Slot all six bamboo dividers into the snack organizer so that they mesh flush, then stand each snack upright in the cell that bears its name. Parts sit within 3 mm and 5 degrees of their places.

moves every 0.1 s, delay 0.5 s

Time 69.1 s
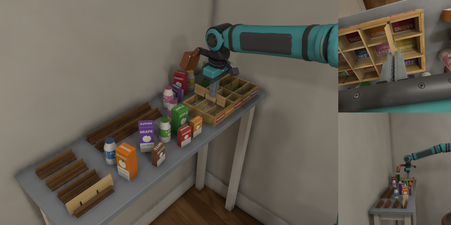C536 R540654491497600503432500426003

R501504500498500498500
R500505500497500498500
R499507500
R500511500499500499500
R500514500
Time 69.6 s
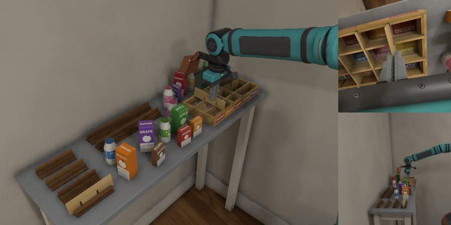C536 R540657491498600503432500426003

R501516499
R501514499
R501509499
hold
hold
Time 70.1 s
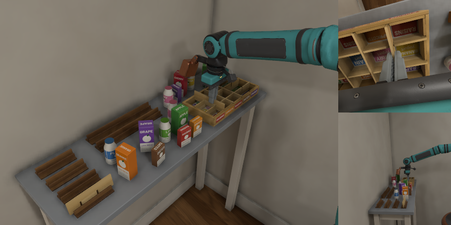C536 R540662491500600500432500426003

R500502499500500500515
hold
hold
R501498499
hold
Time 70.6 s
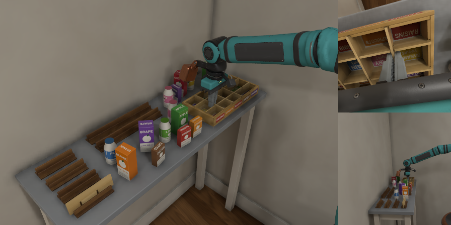C536 R540665491500600500432500426003

R501498500
hold
hold
hold
R500483498500501500500
R497467495500502500500
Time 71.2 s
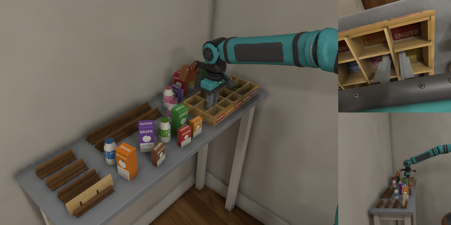C536 R540666491500600500432500426018

R491451488501505500500
R483447479501508500512
R473454468501512499500
R465466460501516499500
R459481453501518499500
R457490451501520499500
R457496449501520499500
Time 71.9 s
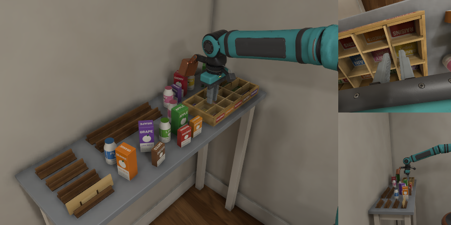C536 R538654489500600501430501429018

R456498449501521500500
R456499449502521500500
R456499449502521500500
R456499449502520500500
R456499449501520500500
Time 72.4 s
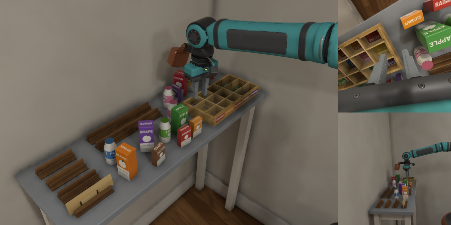C536 R521643470503600502414503450030

R456499449501520500500
R456499449502521500500
R456498449502521501500
R456499449502521501500
R456499449502520501500
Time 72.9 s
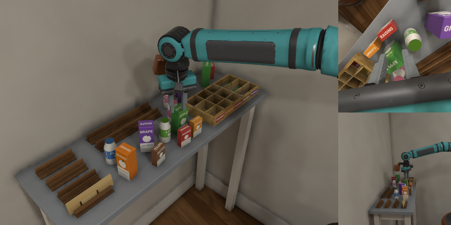C536 R501643447504600505402505480030

R456499449502520500500
R456499449502520500500
R457499450502521501500
R457500450502521501500
R458501450502520501500
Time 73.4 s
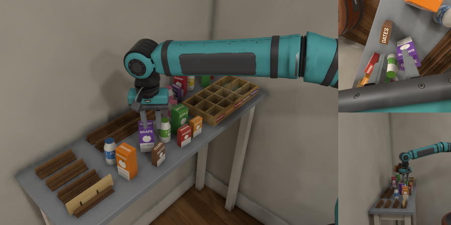C536 R481643425506600507401505512030

R458504451502520501500
R459508452502519501500
R462516456502518501500
R467524461502515501500
R478527474501510501500
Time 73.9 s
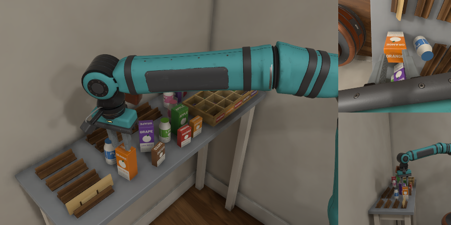C536 R461643402508599509410504543030

R490524487
R499515496
R501506499500500500500
hold
hold
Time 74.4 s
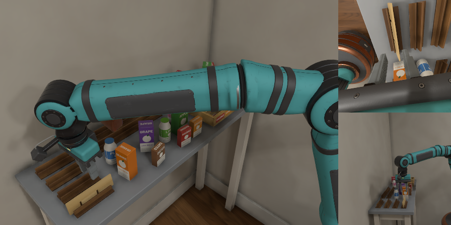C536 R444650382510599510425501566030

hold
hold
hold
R502499500
R502498500
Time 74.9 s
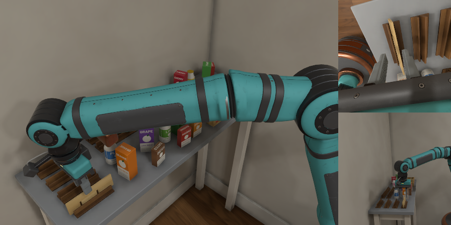C536 R442656380510599510426501567030

R502498500
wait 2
R501508501
R501518501500501501500
R501523501
R501519500
R501512499
R501506499
R501502499
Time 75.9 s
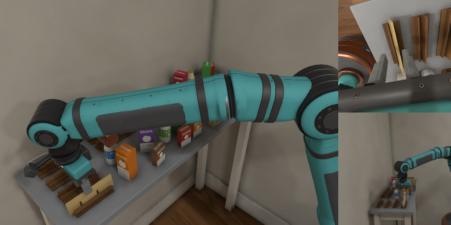C536 R442658381510599510426501568030

hold
R501499500500500500470
hold
hold
hold
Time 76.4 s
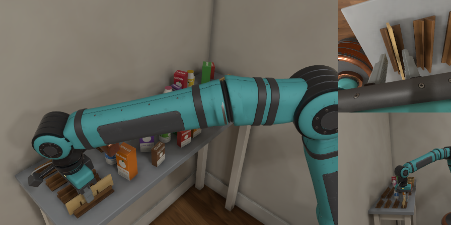C536 R442665381509599510427500568030

hold
hold
R502485500
R501470500
R502451500
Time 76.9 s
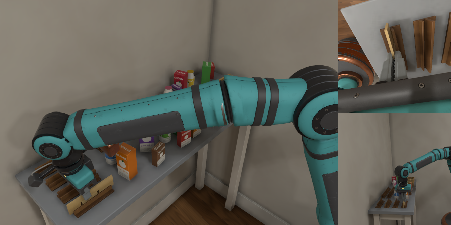C536 R442665381509599510427500568003

R503441501500499500500
R508436506500497500500
R515439514500495500500
R526452527499492500500
R535466537499489501500
R541481545499486501500
R544491547500485501500
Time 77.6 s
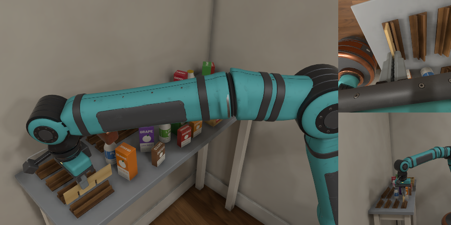C536 R443648381509599510426500568003

R545497548500485501500
R546499549500485500500
R546498549500485501500
R546498549500485500500
R545498548501485501500
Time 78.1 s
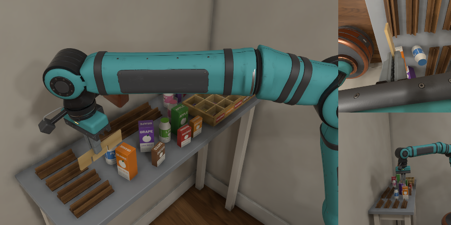C536 R455631395507599510417501555003

R545498548501485500500
R545498548501485501500
R546498549501485500500
R546499549501485501500
R546498549501485500500
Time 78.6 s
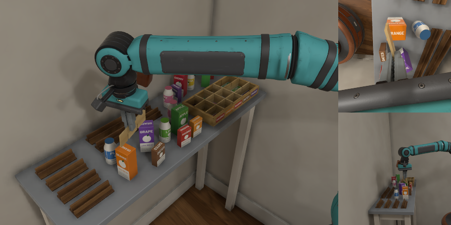C536 R475631417504599510406500534003

R546498548501485500500
R545498548501485500500
R545498548501485501500
R545499549501485501500
R546498549501485501500
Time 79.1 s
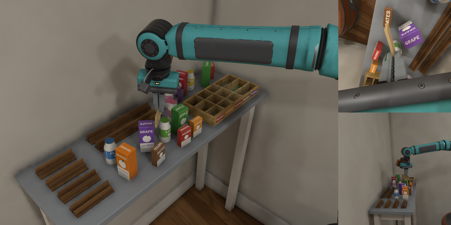C536 R495631439500599511401499511003

R546498549502485500500
R545498549502485500500
R545499548502484500500
R545499548502484500500
R546499548502485500500
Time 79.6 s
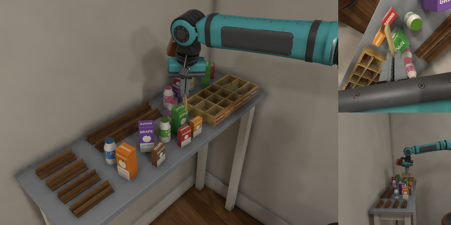C536 R514631461496599511401498487003

R545498549502485500500
R545498549502485500500
R545499549502485500500
R545500548502485500500
R544503548502485500500
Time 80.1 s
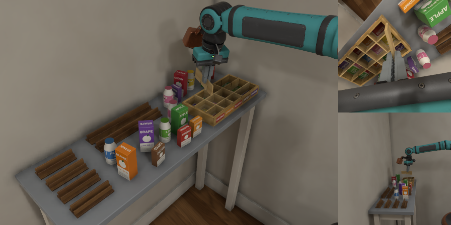C536 R534631483493599511407498463003

R543508546502486500500
R541516544502487500500
R538524540502488500500
R529535531502490500500
R520542521502493500500
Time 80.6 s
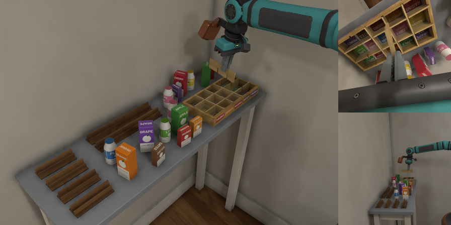C536 R554631506490599512418498443003

R511540510
R504531503
R501518500
hold
hold
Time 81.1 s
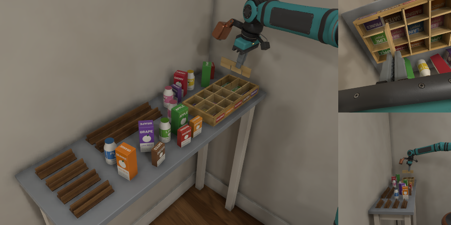C536 R570642524487598512430499428003

hold
hold
hold
R499499498
hold
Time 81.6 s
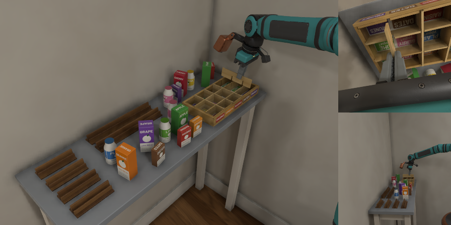C536 R572653526487598513432500427003

R499499498
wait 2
R500502499500499500500
R500505499
R500508499
R500508499
R500507498
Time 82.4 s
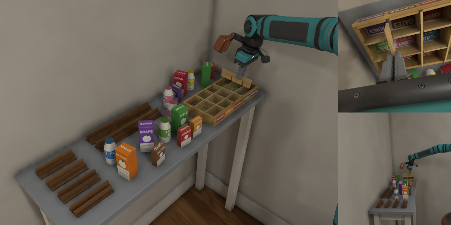C536 R571653525487598513432500427003

R501506497
R501504498499500499500
R501503499498500498500
R499505500498500497500
R499507500498500498500
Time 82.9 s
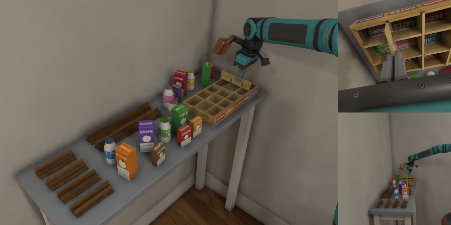C536 R571656525487598512432500427003

R499511499
R500514499
R500516499
R500514499
R500509499
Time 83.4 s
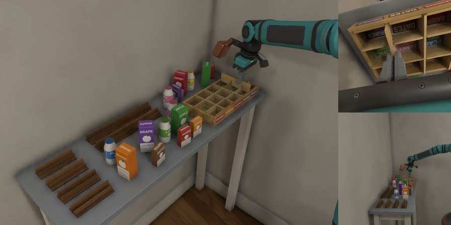C536 R571659525489599510432500427003

hold
hold
R500501499500500500515
hold
hold
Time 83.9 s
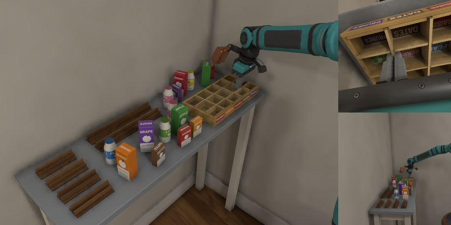C536 R571665525489599509432500427003

hold
hold
hold
R499484497
R496470493
R487459482500500499500
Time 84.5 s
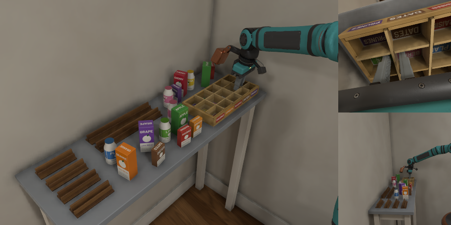C536 R571666525490599509432500427018

R478460470499500498538
R469471458498501498500
R464484451498501498500
R462494448498500498500
R461498447497500498500
R461499447497500498500
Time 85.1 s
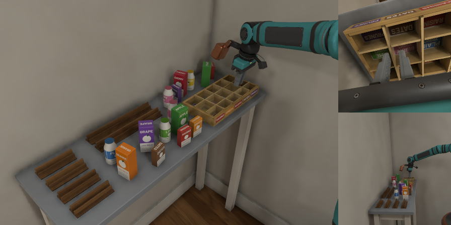C536 R568656522490599509432500427019

R461500447497500498500
R461500446
R461500446498500498500
R461499446497501498500
R461500447
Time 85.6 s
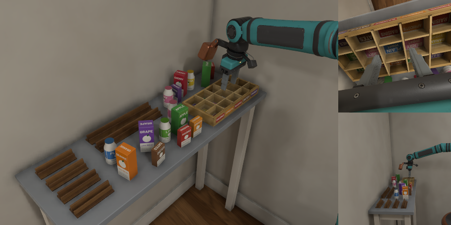C536 R552650500494600506432501427056

R462500448497501499500
R464500450497500499500
R471502460498500499500
R480504472498500499500
R490504485
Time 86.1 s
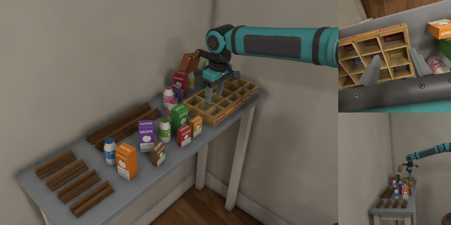C536 R535651476498600503431501427056

hold
hold
hold
hold
hold
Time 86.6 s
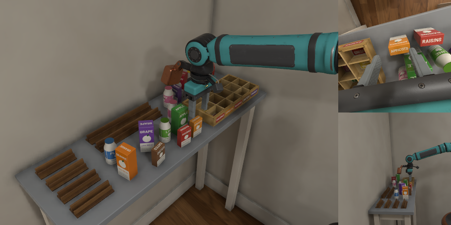C536 R522652458500600501431501428056

R501499500
R502499500
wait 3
R501509500
R501519500500501500500
R501522500
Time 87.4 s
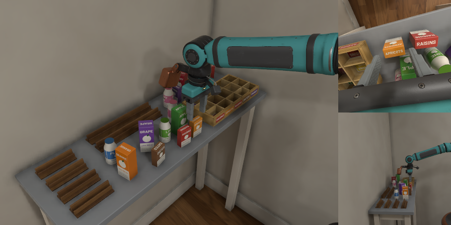C536 R521652458500600500431500428056

R501518500500501500497
R501510500
R501505500501500501497
hold
R502499499500500500497
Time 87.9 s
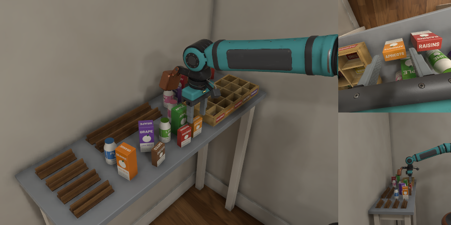C536 R521658458500600500430500428056

R501499499
R501499500500500500497
hold
R501499500500500500497
R501499499500500500500
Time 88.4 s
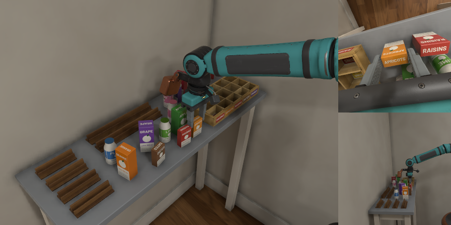C536 R522661458500600500430500428048

R501499499500500500497
hold
hold
R501499500500500500497
R501496500
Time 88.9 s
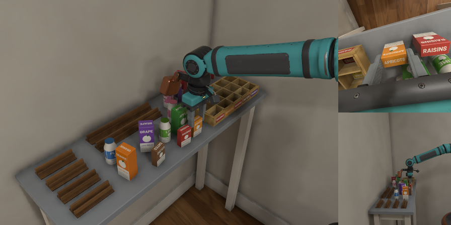C536 R522661458500600500430500428045

R503483502
R506468505
R515456514
R524453524500499500500
R534461536
R541471543500499500500
R545481547
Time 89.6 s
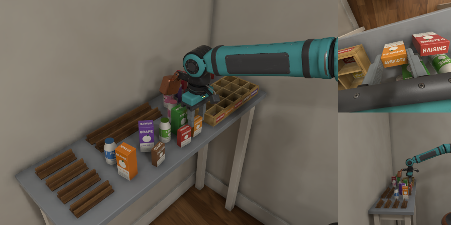C536 R522658458500600500430500428045

R546487547501499500500
R545496546
R541505542
R529515530500499499500
R516520516
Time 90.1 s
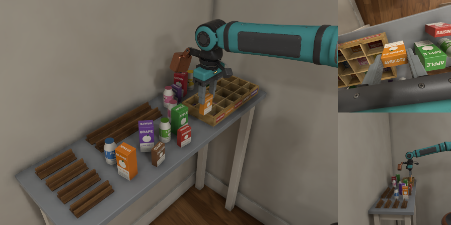C536 R534641472500600500431500428045

R506516505
hold
R501501499
hold
hold
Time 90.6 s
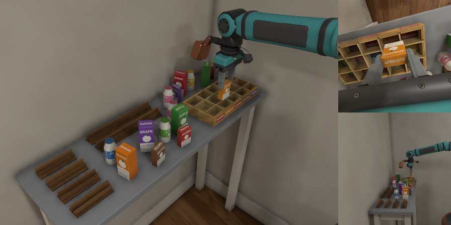C536 R551642490500600500432500427045

hold
R500510499
R500521499
R500529499
R501527499
R501521499
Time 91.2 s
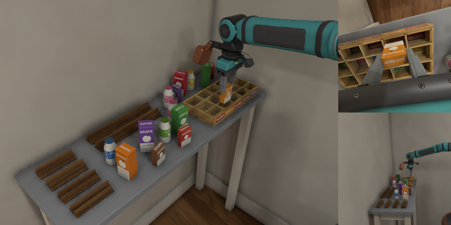C536 R552646491500600500432500427045

R501514499
R500508499
R500504499
hold
R501501500500500501511
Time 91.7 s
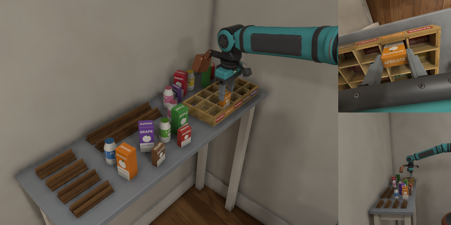C536 R552657491500600500432500427045

hold
hold
hold
hold
hold
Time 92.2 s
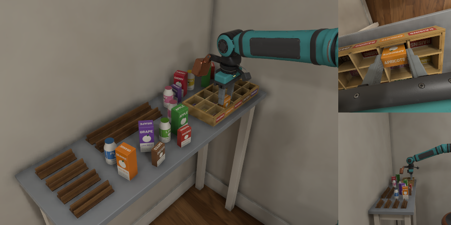C536 R552659491500600500432500427045

R499484498
R496470496500499500500
R488456490501495500500
R478454483500492500492
R466463474500488500500
R457475468500485500500
R451488465500483500500
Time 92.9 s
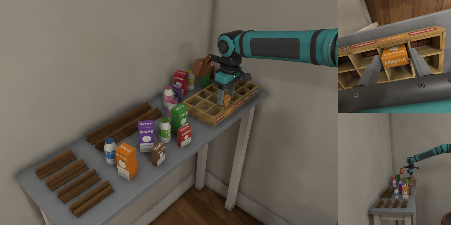C536 R551657491500600500432500427056

R449495463500482500500
R449499463500482500500
R449500462500482500500
R449500462499482500500
R449500463499482501500
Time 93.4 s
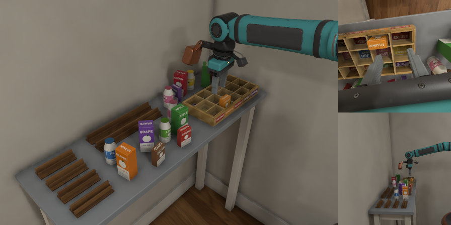C536 R539641481500600501445501417048

R449500463499482501500
R449500463500482501500
R449500462500482500500
R449500463500482500500
R450500463499483501500
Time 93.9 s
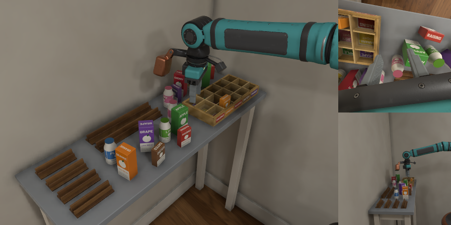C536 R516641465501600501470501405048

R453501466499484501500
R464503473499487501500
R475505481499491500500
R488504490500495500500
hold
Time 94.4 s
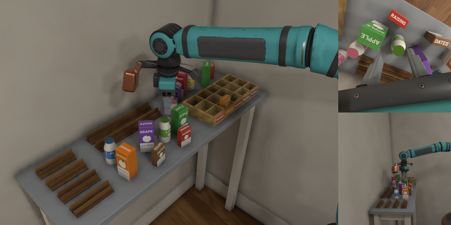C536 R493641448501600501497501400048

hold
hold
R501510500499501501500
R501521500499502501500
R501525500
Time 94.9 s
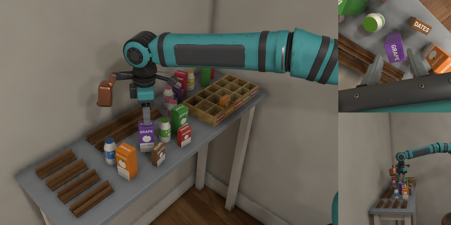C536 R479643438501600501513501401048

R501520500500501500497
R501511500
R502506500500500500497
hold
R501499499500500500497
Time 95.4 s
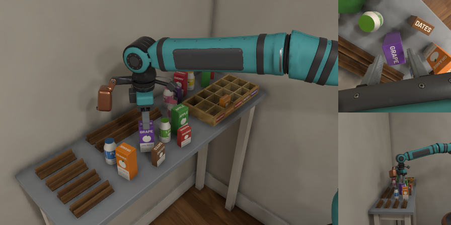C536 R479649438500600500512500401048

R501498499
R501498499500500500497
hold
R501498500500500501497
hold
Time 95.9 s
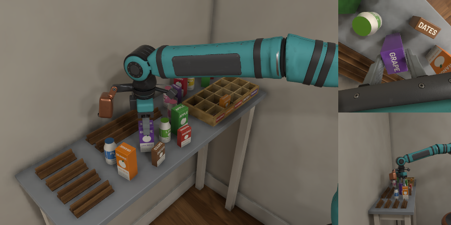C536 R479652439500600500512500401040

R501498500500500500497
R501498500500500500500
hold
R502498499500500500497
R502496499
R501486499
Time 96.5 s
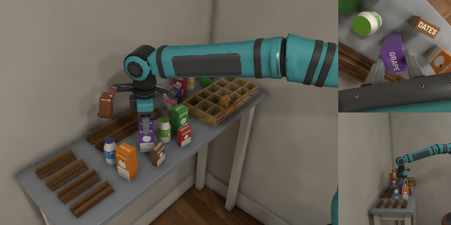C536 R479652439500600500512500401037

R501472500
R503456501
R505444504500498501500
R510440511500496501500
R515441518500493500500
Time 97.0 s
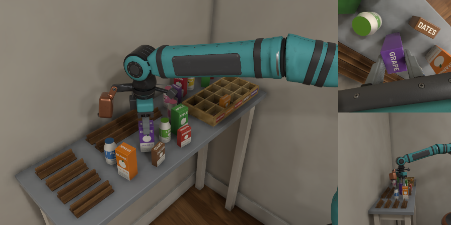C536 R479651438500600500512500401037

R522450528500490500500
R528459535500487500500
R535472543500485500500
R538482547501484500500
R540491549501483500500
